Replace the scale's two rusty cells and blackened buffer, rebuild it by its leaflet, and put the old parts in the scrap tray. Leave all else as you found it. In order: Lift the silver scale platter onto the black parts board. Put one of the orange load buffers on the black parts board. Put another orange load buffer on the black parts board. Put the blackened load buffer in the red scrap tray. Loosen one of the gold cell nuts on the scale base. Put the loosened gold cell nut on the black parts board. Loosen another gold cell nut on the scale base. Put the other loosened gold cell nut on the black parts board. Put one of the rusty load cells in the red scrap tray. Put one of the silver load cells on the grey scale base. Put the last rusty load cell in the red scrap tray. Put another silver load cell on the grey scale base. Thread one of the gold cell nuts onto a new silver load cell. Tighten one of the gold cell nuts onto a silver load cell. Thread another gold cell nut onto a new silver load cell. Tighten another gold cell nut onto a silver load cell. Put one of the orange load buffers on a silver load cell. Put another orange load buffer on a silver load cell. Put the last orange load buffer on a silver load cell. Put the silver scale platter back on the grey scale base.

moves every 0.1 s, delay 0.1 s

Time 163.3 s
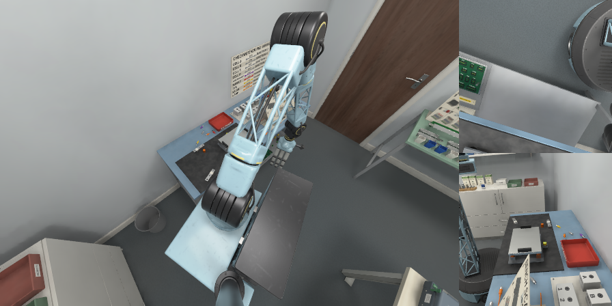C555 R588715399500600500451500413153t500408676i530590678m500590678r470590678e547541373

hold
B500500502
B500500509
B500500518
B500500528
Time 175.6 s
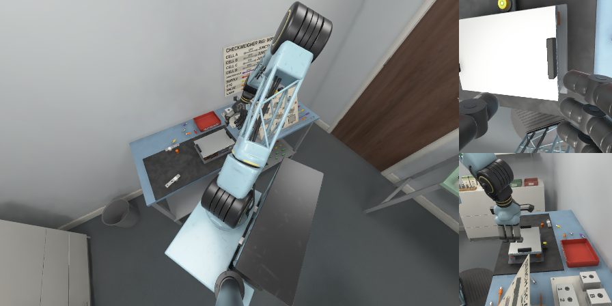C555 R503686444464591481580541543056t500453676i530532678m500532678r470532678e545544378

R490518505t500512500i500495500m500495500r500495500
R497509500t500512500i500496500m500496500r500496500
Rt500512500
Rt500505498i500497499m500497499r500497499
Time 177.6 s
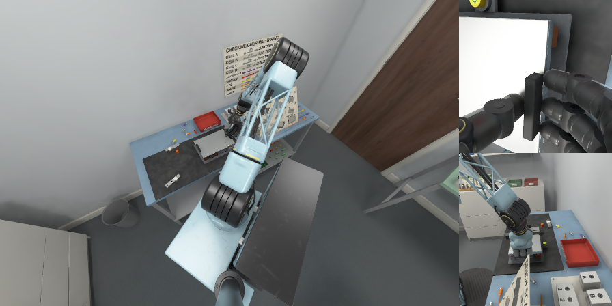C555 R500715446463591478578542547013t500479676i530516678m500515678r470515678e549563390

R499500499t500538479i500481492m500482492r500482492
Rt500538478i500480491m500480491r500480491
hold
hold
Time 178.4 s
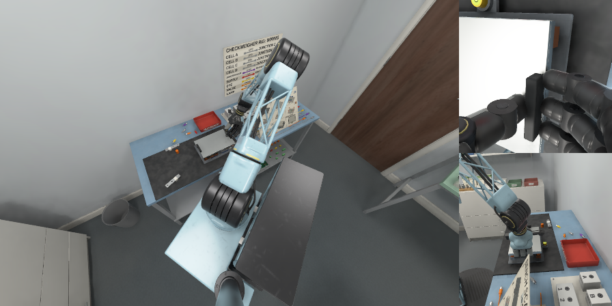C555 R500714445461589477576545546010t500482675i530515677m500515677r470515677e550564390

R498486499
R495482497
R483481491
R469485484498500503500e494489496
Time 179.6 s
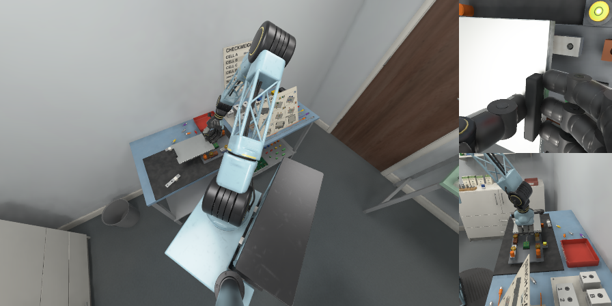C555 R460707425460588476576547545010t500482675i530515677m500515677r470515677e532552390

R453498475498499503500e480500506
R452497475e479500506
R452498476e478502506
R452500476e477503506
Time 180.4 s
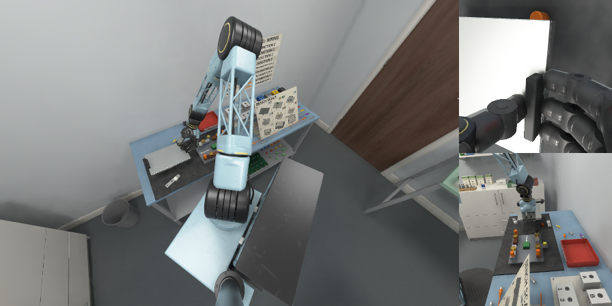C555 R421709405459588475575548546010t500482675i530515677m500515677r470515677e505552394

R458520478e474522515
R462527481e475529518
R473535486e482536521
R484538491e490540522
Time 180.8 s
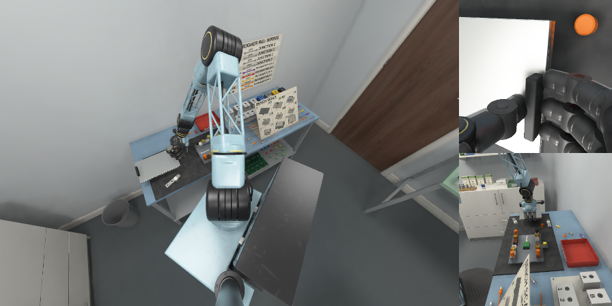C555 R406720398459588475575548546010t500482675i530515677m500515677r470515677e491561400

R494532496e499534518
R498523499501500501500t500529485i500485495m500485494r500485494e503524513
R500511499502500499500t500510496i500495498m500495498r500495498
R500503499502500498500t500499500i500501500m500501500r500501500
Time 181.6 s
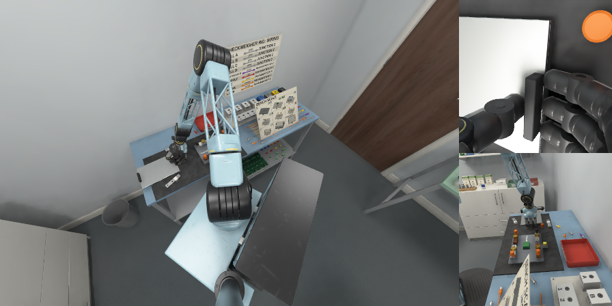C555 R403731396462589477576545547015t500479676i530517677m500517678r470517678e485568403

Rt500496499i500506500m500506500r500506500
Rt500495500m500507500r500507500
Rm500504500r500504500
R500494500t500499501i500501501
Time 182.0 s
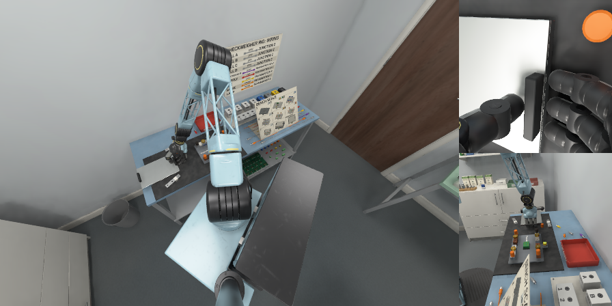C555 R404731396462589477576545547025t500475675i530522677m500523678r470523678e485568404

R500484500
R502472500500496499500t500496500i500504500m500504500r500504500
R506461500501490498500i500504500
R513457502503479496500t500497500
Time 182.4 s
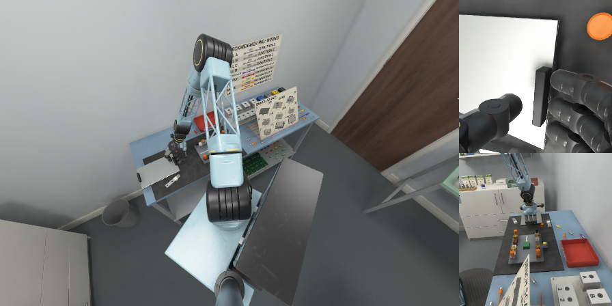C555 R405721396464590475574544552031t500472676i530525678m500526678r470526678e486559398

R523460502505466495500e495464475
R530469503507457494500e493472478
R534479503509452494500e492479482
R535487502510451494500e491483484
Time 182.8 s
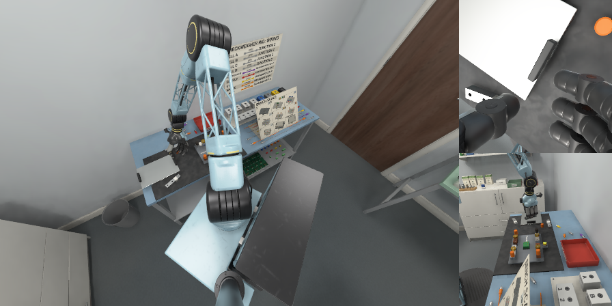C555 R416708397485595471538533587033t500471676i530526678m500527678r470527678e484547389

R534492500511451496500
R535495501511451498500
R536498501511450500500
R538499501511450502500e509484487
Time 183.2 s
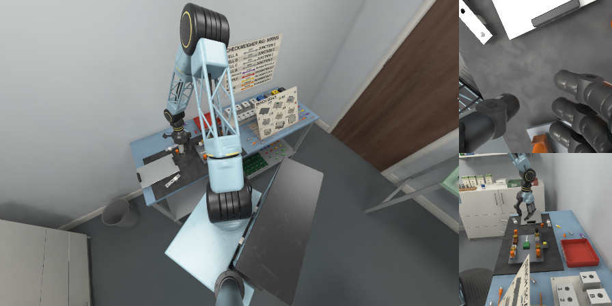C555 R431706398503598483474517595033t500471676i530526678m500527678r470527678e483540383

R541500501510451504500e519484488
R544499501508454505500e527485488
R547500501507460505500e533487489
R543500501505470505500e533490492
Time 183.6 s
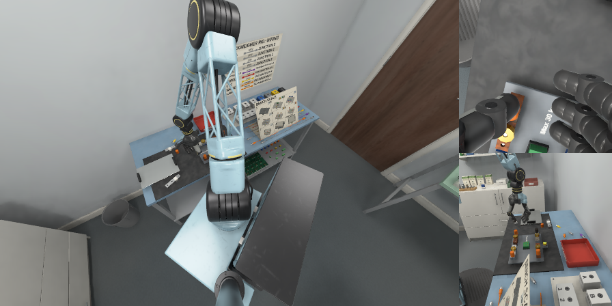C555 R448706399502600498421503561033t500471676i530526678m500527678r470527678e494534379

R535500501502483503500
R523500501501493501500
R510500501
hold
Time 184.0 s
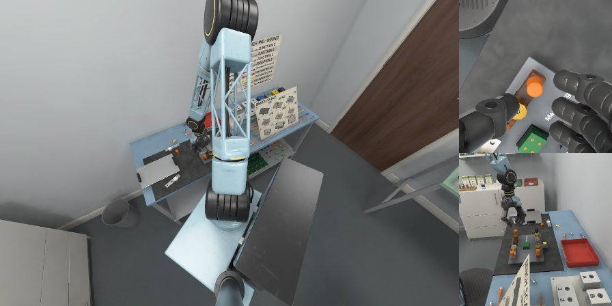C555 R459706400499600500412499547033t500471676i530526678m500527678r470527678e502532377

R500500500
hold
R501501500500499500500
R501507500500495500500
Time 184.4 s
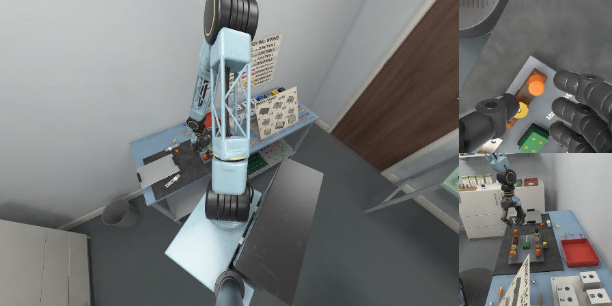C555 R459706400500600500412499547033t500471676i530526678m500527678r470527678e502532377

R502516500500491500500
R501525500500491499500
R501529500500493499500t500502500i500498500m500499500r500499500
R500525500500496500500t500505500i500495500m500496500r500496500e484518516
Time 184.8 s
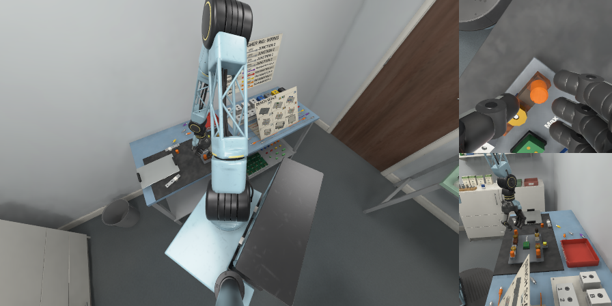C555 R459715400500600500407500537033t500471676i530526678m500527678r470527678e496538383

R500518500t500508500i500492500m500492500r500492500
R501509500t500505500i500495500m500490500r500490500
R500503499t500505500i500495500m500501500r500496500
Rt500505500i500495500r500496500
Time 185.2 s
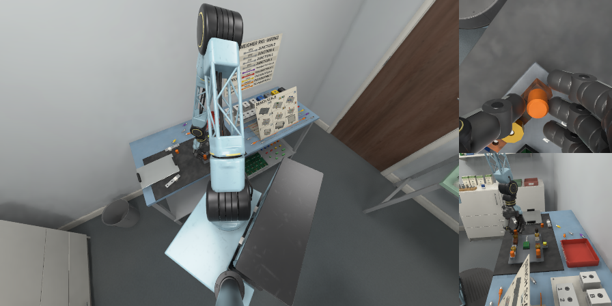C555 R459720400500600500407500536021t500478676i530519678m500522678r470518678e494541386

Rt500501500i500499500m500498500r500501500
Rt500502499i500500499m500494499r500499500
R499500500t500504498i500499499m500492499r500498499
Ri500499499
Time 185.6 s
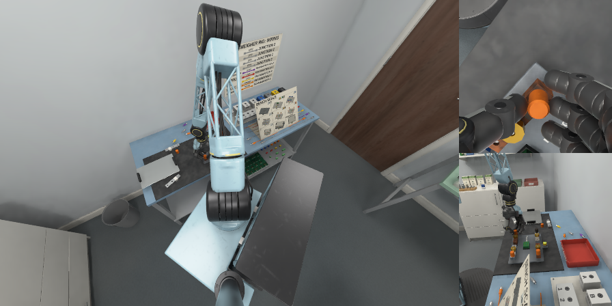C555 R459720400500600500407500536019t500481675i530517677m500522678r470518678e493541386

Rt500505498i500498499r500497499
Ri500498500
Rm500493498
hold
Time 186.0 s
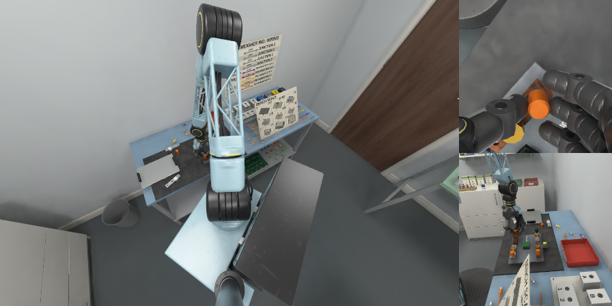C555 R459720400500600500407500536018t500481675i530515677m500523679r470515677e493541386

R500497500m500492498r500499500
R500492500t500505499
R499487498
R495484496i500499500r500499500
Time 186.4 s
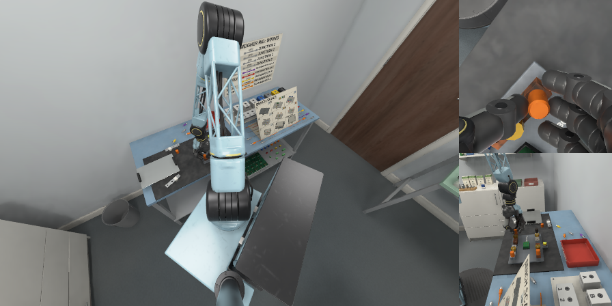C555 R459717400500600500407500536018t500482675i530515677m500522679r470514677e495539384

R484486490t500505498m500491497
R470492481r500499500
R462501475e463500495
R465514476e461510503
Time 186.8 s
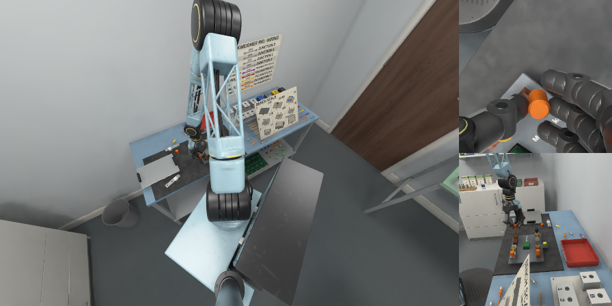C555 R449714393500600500407500536017t500482675i530514677m500522679r470513677e487536381

R474527482e462520511
R485537490e460528515
R491538494e462529515
R496530497e474524512
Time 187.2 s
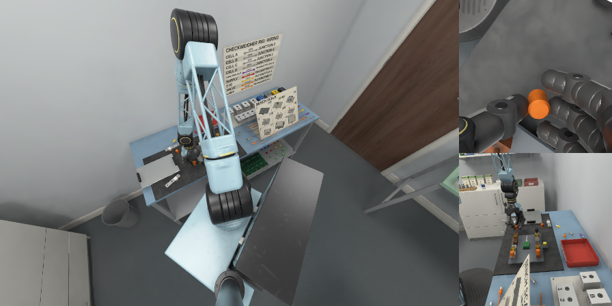C555 R442727388500600500407500536017t500482675i530514677m500522679r470513677e472546386

R499519499t500503499m500494498e483515507
R501509500t500501500m500499500e491507502
Rt500499500m500501500e495501500
Ri500501500r500501500
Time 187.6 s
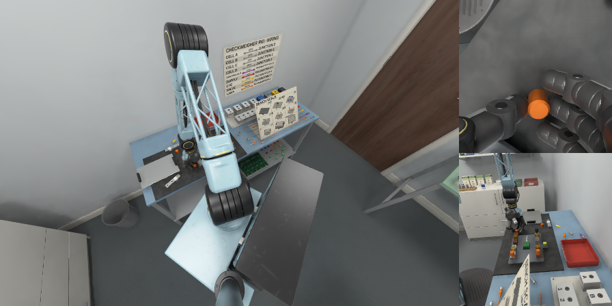C555 R441732388500600500407500536019t500481675i530514677m500523679r470513677e467550388

Rt500499500i500502500m500501500r500502500
Rt500499500m500501500
Rt500496500i500505500m500504500r500505500
Rt500493500i500508501m500504500r500508501
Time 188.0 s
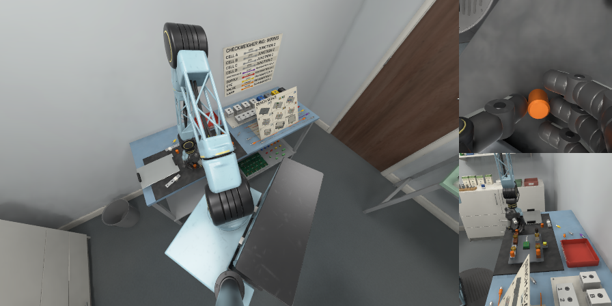C555 R441732388500600500407500536023t500479675i530516677m500525679r470516677e467551388

Rt500494500i500508501m500502499r500508501
Rm500499499r500506501
Ri500503500m500498499
hold
Rr500501500
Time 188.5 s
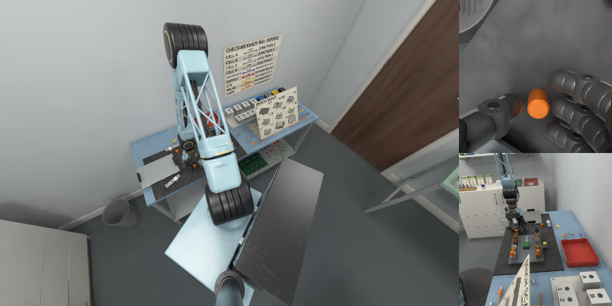C555 R441732388500600500407500536029t500473675i530525678m500525678r470524678e467551388

Rm500499500
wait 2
R500489500
R501478501t500497500i500502500m500502500r500503500
R504465505500502500500
R508460510500505500500i500502500e544473487
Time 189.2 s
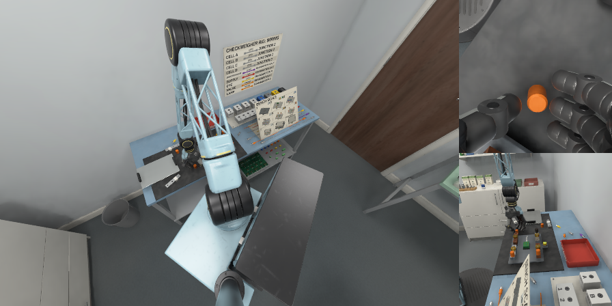C555 R441726388500600500407500536031t500472675i530525678m500526678r470526678e474544385

R514460521500511500500e540472483
R521465531499516500500e533475482
R527472541499522500500e528482486
R533480548499528500500
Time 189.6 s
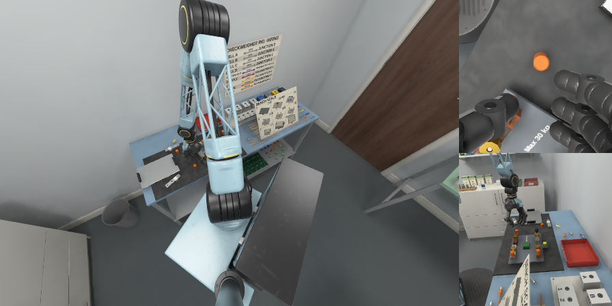C555 R448711398500600500414500551033t500471675i530527678m500527678r470527678e488534378

R536488552500534500500
R537493553500537500500
R537497553500537500500
R537499553500537500500
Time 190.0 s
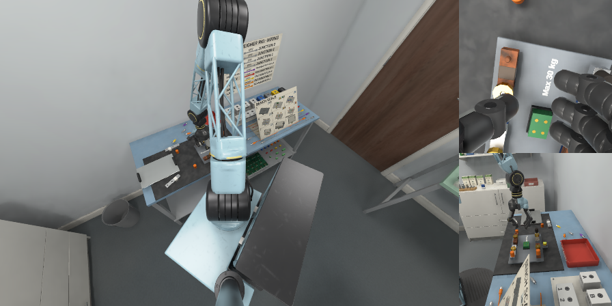C555 R462706418500600500447500585033t500470675i530527678m500527678r470527678e500535380

R538500553500535500500e518512512
R537500553501532499500e517514513
R537500553501527499500e517515513
R535500551501521500500
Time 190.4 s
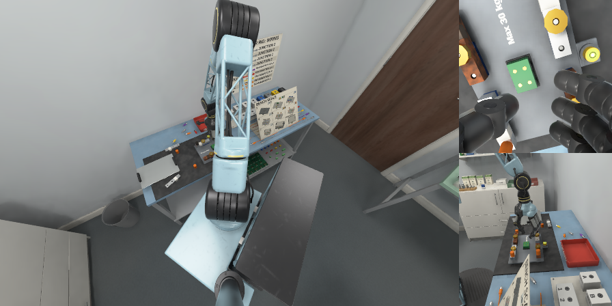C555 R477706440500600499493501600033t500470675i530527678m500527678r470527678e507541386

R530500544501514500500
R523500532
R513500520501502499500
R506500508
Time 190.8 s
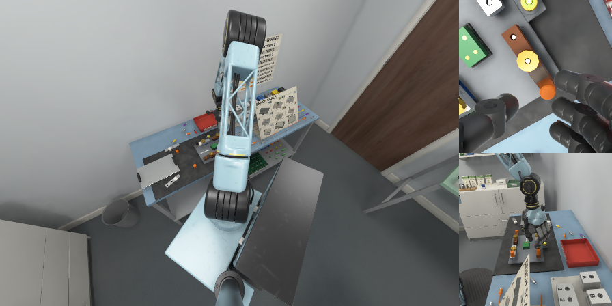C555 R488706456500600499510501600034t500470675i530527678m500527678r470527678e512546390

R501499502
hold
hold
R498508500
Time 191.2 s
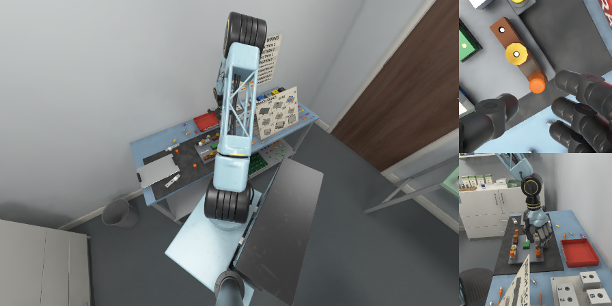C555 R489706457500600500510500599034t500470675i530527678m500527678r470527678e512546390

R497516499
R497526499
R499530499t500501500i500499500m500498500r500499500
R500526499t500504500i500495500m500495500r500495500
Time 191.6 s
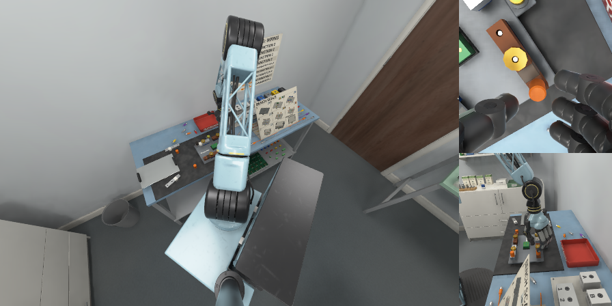C555 R488713457500600500510500599033t500470675i530527678m500527678r470527678e510552394

R500517500t500508500i500492500m500492500r500492500
R500507500t500510500i500490500m500495500r500490500
Rt500504500i500495500m500499500r500495500
Rt500504500i500496500m500501500r500495500
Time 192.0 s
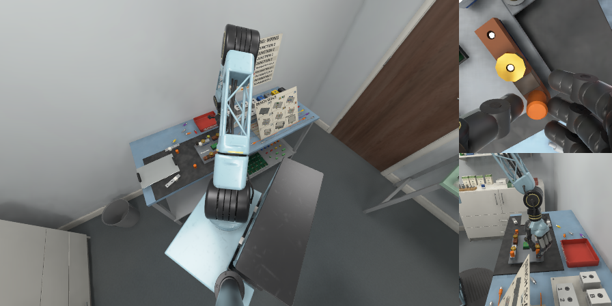C555 R488720457500600500510500599021t500478676i530518678m500522678r470519678e509555396

Rt500501500i500500499m500498500r500500499
Rt500503499i500499499m500496499r500499499
Rt500505498i500498499m500494498r500498499
hold
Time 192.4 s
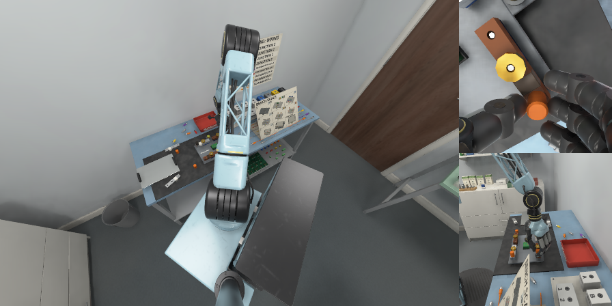C555 R488720457500600500510500599019t500480675i530516677m500522678r470517677e509555396

Rt500505498i500498500
hold
hold
R500494500i500499500e506497498
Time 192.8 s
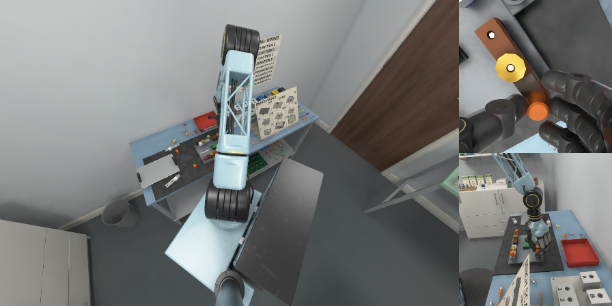C555 R488720457500600500510500599018t500481675i530515677m500522678r470515677e509555396

R500488501m500494498e507494495
R499484506500502501500t500505499e504493495
R498485514500505501500r500499500e500497497
R497489531500515500500m500493498e494507505
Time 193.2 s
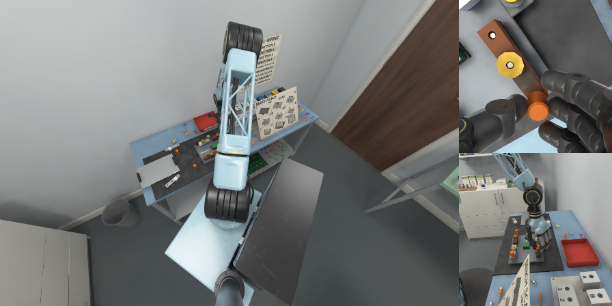C555 R488714460500600500513500599018t500481675i530514677m500522678r470515677e511552395

R496496544500526500500i500499500e487518513
R495510546500534500500r500499500e481528520
R495524539500535500500t500505498m500492498e479534522
R497536525500529500500e481536521
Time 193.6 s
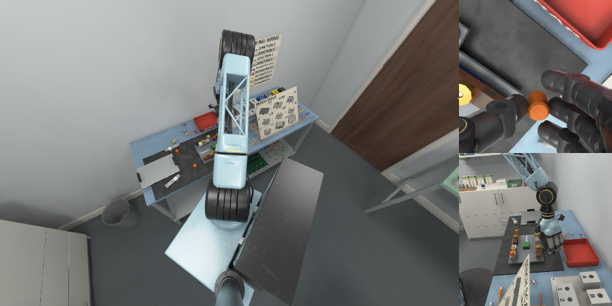C555 R486719478500600499557501582018t500482675i530513677m500522678r470514677e505563401

R499541514501522499500e485534518
R500535505501512499500e490525512
R500523501t500504499m500494498
R500511499t500501500m500498500
